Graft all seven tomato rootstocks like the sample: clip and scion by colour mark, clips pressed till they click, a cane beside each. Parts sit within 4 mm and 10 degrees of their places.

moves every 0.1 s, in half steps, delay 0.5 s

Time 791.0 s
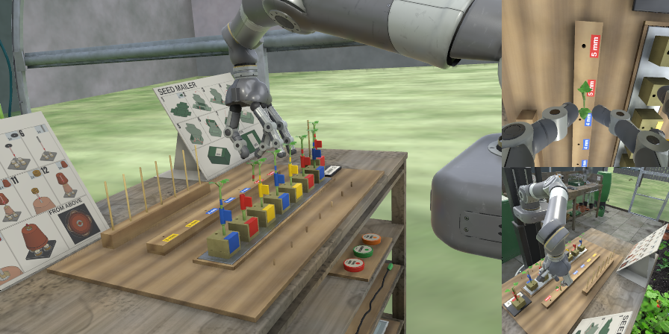C515 R496567536499599486588494453016t500479676i530595677m500518678r470595676e523485451

R498528499
R500518500
R500508500
R500502500
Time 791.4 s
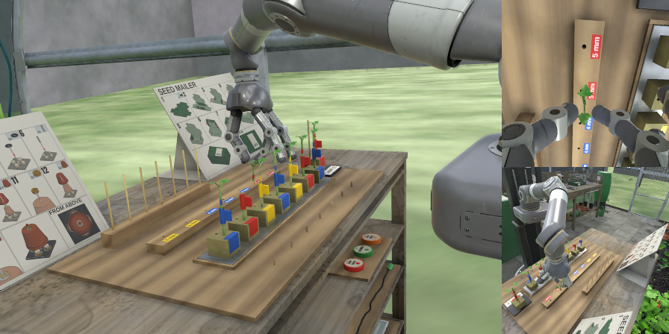C515 R496573536498599484588494452016t500479676i530595677m500518678r470595676e523488453

hold
hold
Rt500505500i500530480m500495500r500530480
hold
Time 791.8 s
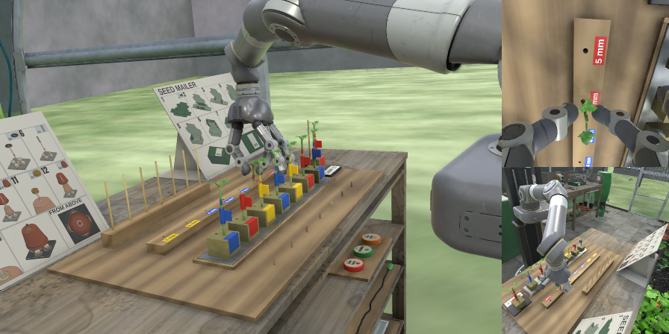C515 R496578536498599484588494452016t500479676i530595677m500518678r470595676e523490453

Rt500505500m500494500
Rt500505500m500494500r500509493
Rt500505500m500494500
Rt500505500m500494500
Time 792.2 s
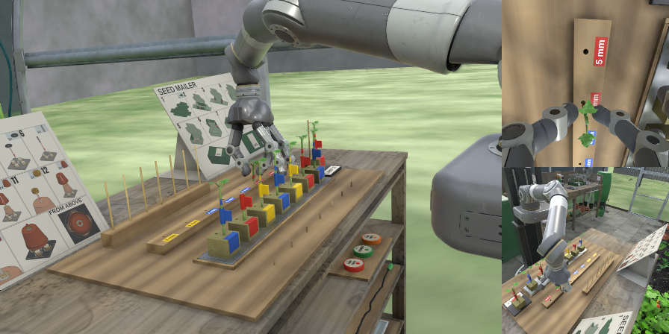C515 R496579536498599484588494452015t500480676i530601674m500518678r470600674e523490453

R500498500t500502499i500500501m500496498r500499501
R500494500t500503498i500495504m500493496r500494505
R500490500i500493506r500493506
R501488498t500506498i500492506m500492497r500492506
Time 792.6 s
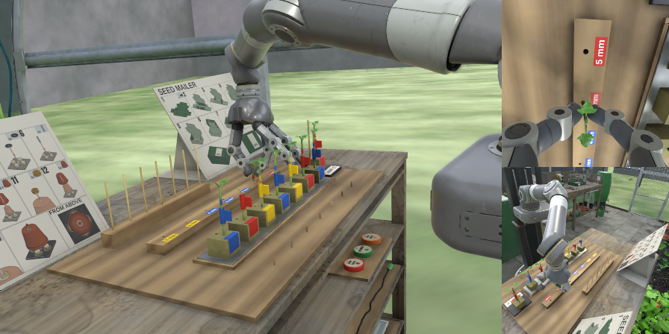C515 R496578536498599484588494452002t500486676i530624657m500511679r470625656e523490453

R501492498i500492506r500492506
Ri500492506r500492506
Ri500493505r500493505
Ri500493505r500493505
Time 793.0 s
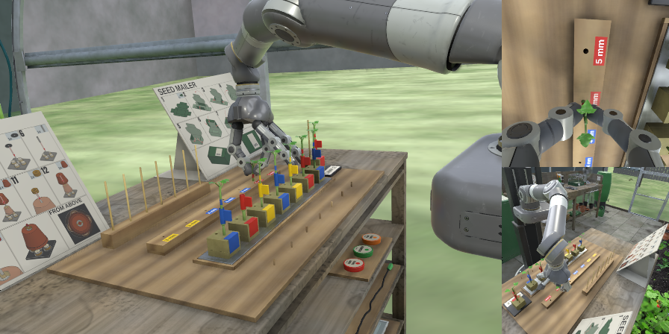C515 R496577536498599484588494452001t500486676i530620660m500510678r470621660e523490453

R502498501
R500486500e498500496
R499472502i500498501r500497501
R491448503
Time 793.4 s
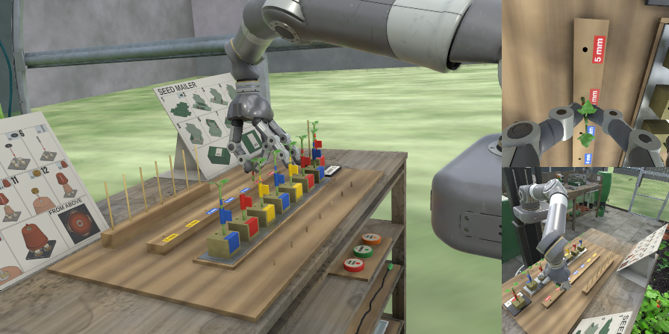C515 R496576536498599484588494452001t500487676i530610668m500511679r470610668e523489453

R484426506
R479420488501500498500
R477428463
R481446430
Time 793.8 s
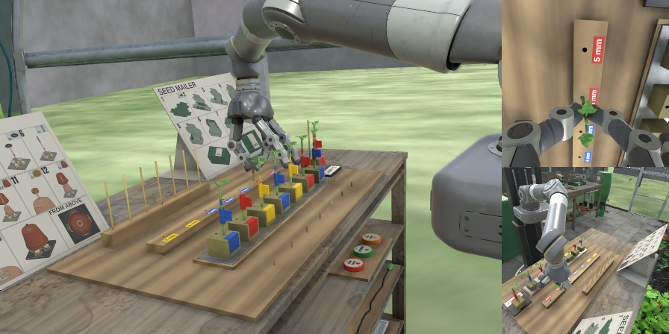C515 R496573536498599484588494452001t500487676i530607670m500511679r470606671e523489453

R495466410501500498500
R500480402
R502486398501498496500
R502488398e482454400
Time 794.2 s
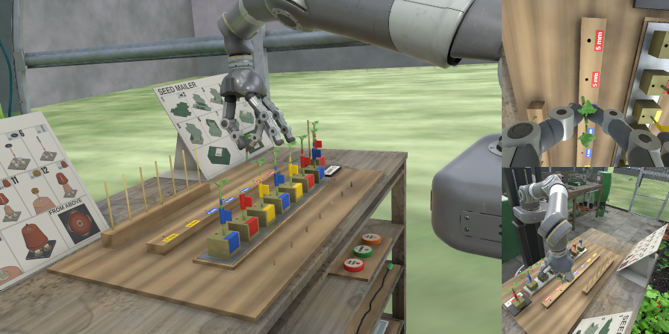C515 R492557533499599485588494452001t500487676i530606671m500511679r470605671e523481449

R503488397e487460400
R503490397501500496500e496460404
R502490398e506462408
R502490398
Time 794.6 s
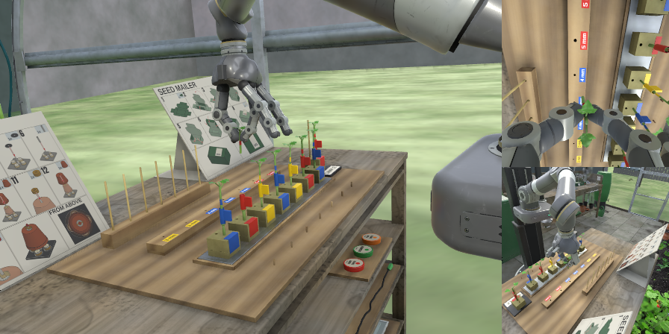C515 R491551509500599486588494453001t500487676i530606671m500511679r470605671e517467428

R504490400499500497500
R504492400501500496500
R502500398
R502516406
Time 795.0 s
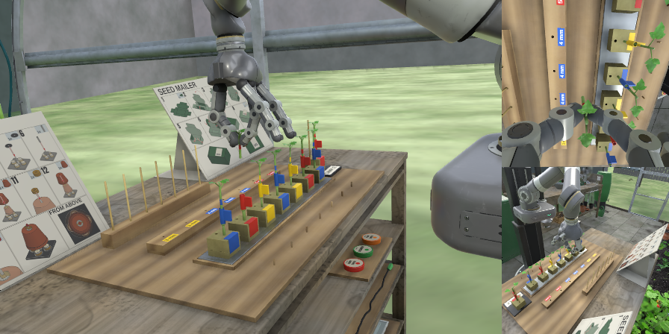C515 R491549487501599487588493453001t500487676i530606671m500511679r470605671e516457406

R501530422499500497500
R500536452
R502536479
R501524496
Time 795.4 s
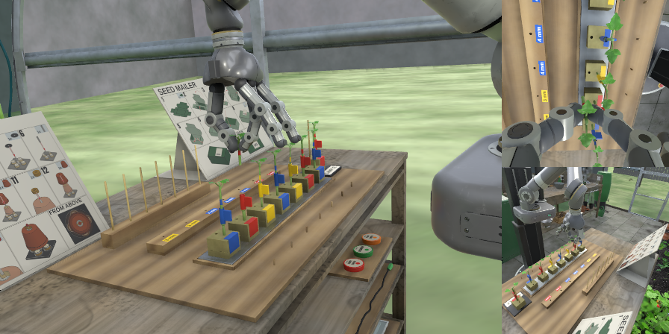C515 R491548465502599488588492452001t500487676i530606671m500511679r470605671e520450386

hold
hold
hold
R501500498
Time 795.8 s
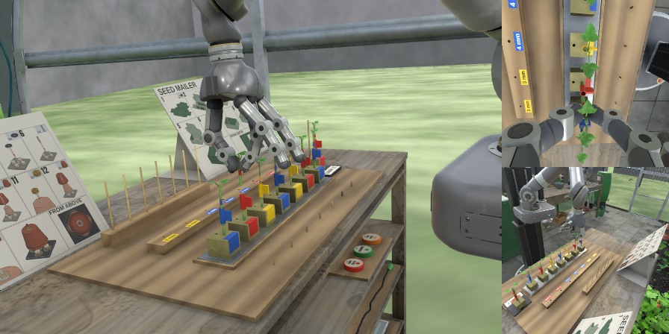C515 R492555456503599488588491452001t500487676i530606671m500511679r470605671e521451377

R501502498502502501500
R501504498
R500506500
R500508500
R500508500
